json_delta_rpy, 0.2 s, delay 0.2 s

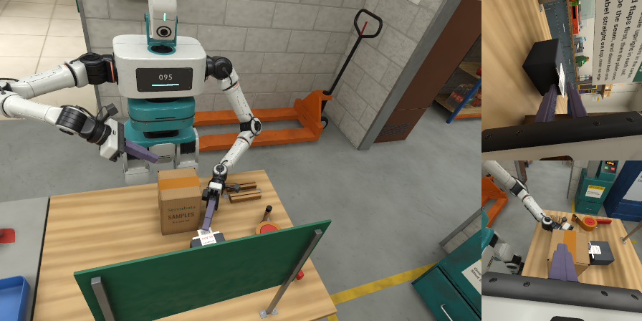R 431 -89 1108, 5 79 -62, 100 -7 -1, 0. L 590 64 877, 87 -47 -14, 12 -7 99, 24. Base. Camera 1149 -168 1793, -65 36 -67, 34 93 17

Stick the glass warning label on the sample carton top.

{"left": {"grip": 0.12}}
